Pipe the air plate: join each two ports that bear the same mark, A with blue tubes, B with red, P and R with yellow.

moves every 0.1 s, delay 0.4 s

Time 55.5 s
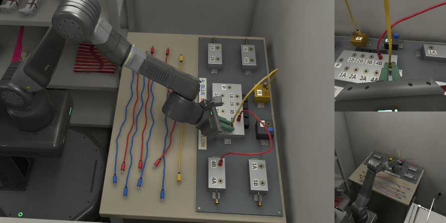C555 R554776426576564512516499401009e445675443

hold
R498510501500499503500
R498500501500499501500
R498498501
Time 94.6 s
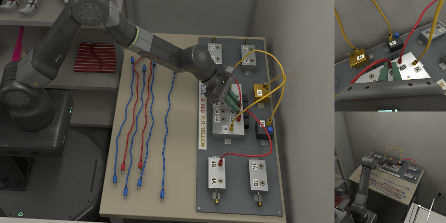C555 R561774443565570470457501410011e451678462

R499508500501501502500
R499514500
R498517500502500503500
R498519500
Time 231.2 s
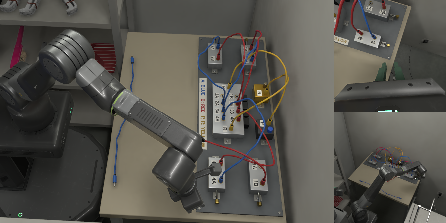C555 R522762360527596508531500405021e441680417

R493503534499513514500
R493503534500513514500
R493504534501513513500
R492503534502513513500
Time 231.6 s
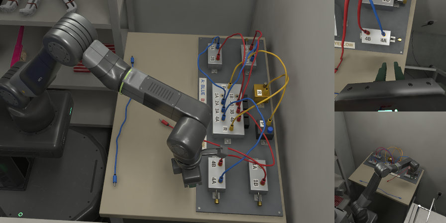C555 R519764375508600501512500401021e443677427

R493503534502513513500
R493504533503512513500
R493504533504512513500
R492503533504513513500
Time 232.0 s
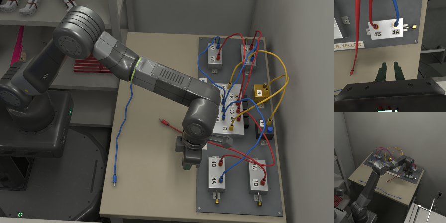C555 R516766390487599501492500400021e447679433

R492503534505513512500
R492504534505513512500
R493505533506513512500
R493505533507513511500
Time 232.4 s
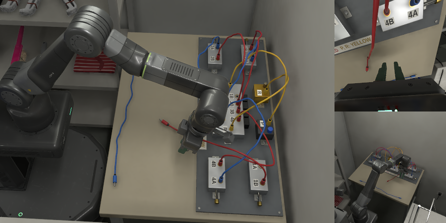C555 R513768404469595509473500404021e453682437

R493509532507512510500
R493514529506511509500
R496516519504507506500
R498515507
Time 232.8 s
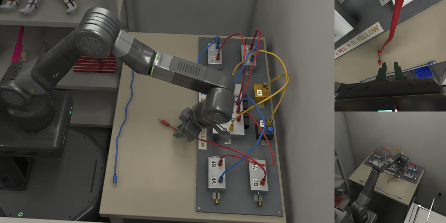C555 R510770419455586523454499411021e457686440

R499509502501501500500
hold
R499499500
hold
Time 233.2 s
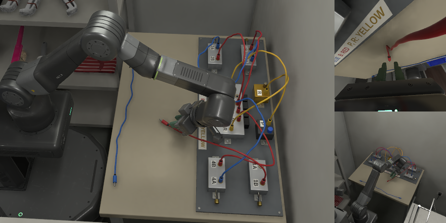C555 R508776431448577537441499419021e460689440

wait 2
R490504507500499500500
R481510513
R482513513
R487514509
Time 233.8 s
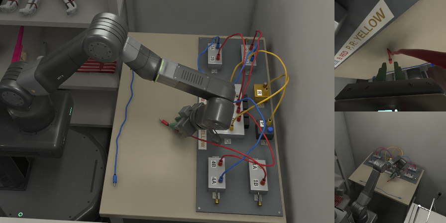C555 R508778431449577539440500420021e461690440

R492512506
R496508503
R498504501
hold
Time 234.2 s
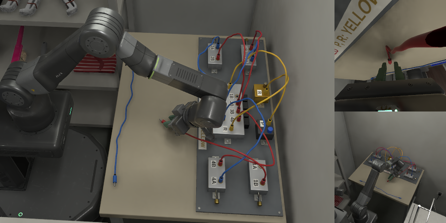C555 R502782435448577538441500419021e459687442

hold
R499500500500500500480
hold
hold
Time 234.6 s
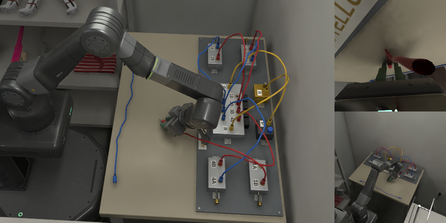C555 R500786437448577538441500419021e459688443

hold
hold
hold
hold
hold
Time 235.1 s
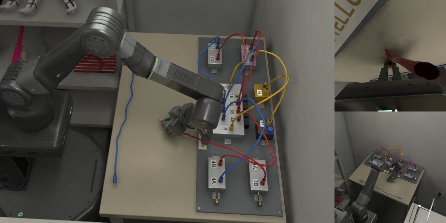C555 R500786437448576538441500419011e459688443

R499493501
R499485501498499498500
R500476501495497493500
R501472502492496489500
R504472505491496486500
R507475508490496485500
R511479511490496485500
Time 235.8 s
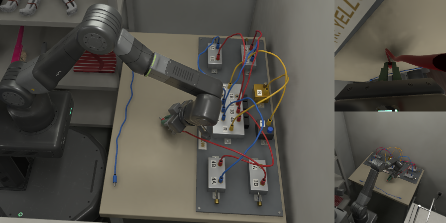C555 R500782437450579536442500419011e457686443

R514483514491495485500
R516487516491495485500
R517490517491496485500
R518492518492496484500
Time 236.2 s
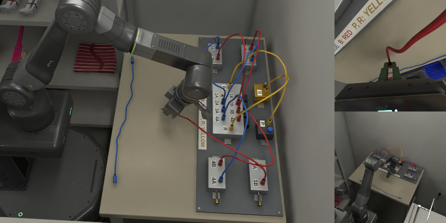C555 R502770439466592521447500415011e445674450

R518494518492495484500
R518495518492495484500
R518495518492496484500
R518495518493496484500
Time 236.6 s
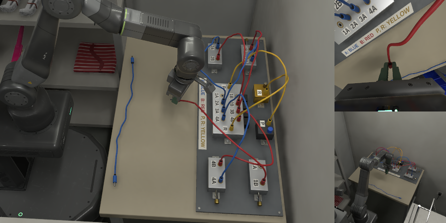C555 R510765447487599506453500412011e436668457

R519495518493495483500
R520496517493495483500
R521496515494496483500
R522496512494496483500
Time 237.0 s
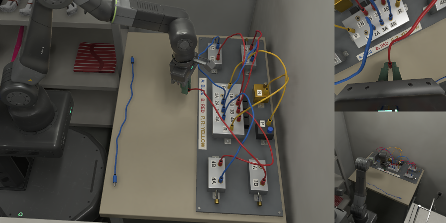C555 R518763455511599494459499409011e430664463

R524496510494496483500
R530497508494496483500
R535499503495496483500
R542501496495496483500
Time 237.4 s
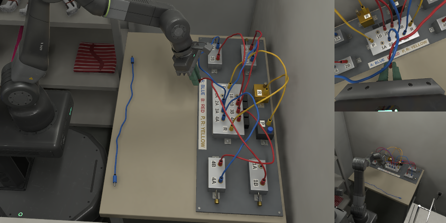C555 R528762462537592486465500406011e426663467

R547503489495497484500
R542512488496498486500
R534520489497499489500
R522520492499499494500
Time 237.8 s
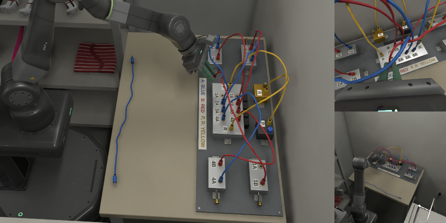C555 R542761465559578482471500404011e430665469

R511515494500500497500
R504508496
hold
hold
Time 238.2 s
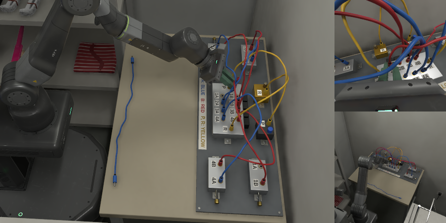C555 R560768461573566479474499404011e444673466

hold
hold
hold
hold
R500499499
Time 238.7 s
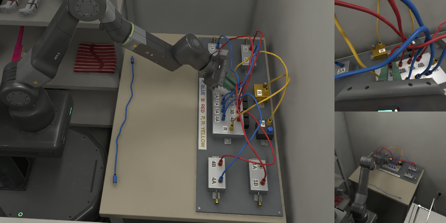C555 R562771460574564480473500404011e448676464

hold
R499500499
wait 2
R499502499499500499500
R499506499
R500507500
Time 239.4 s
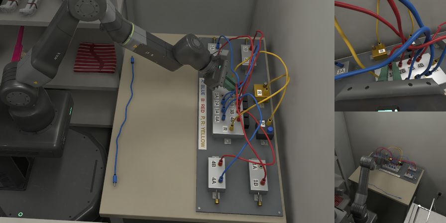C555 R562771460574564479473500404011e448677464

R499505500
R499505500
R498507499
hold
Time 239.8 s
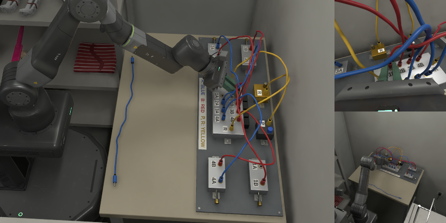C555 R562772459574563479473499404011e449677464

hold
hold
R498509500500500502500
R499515500500500503500
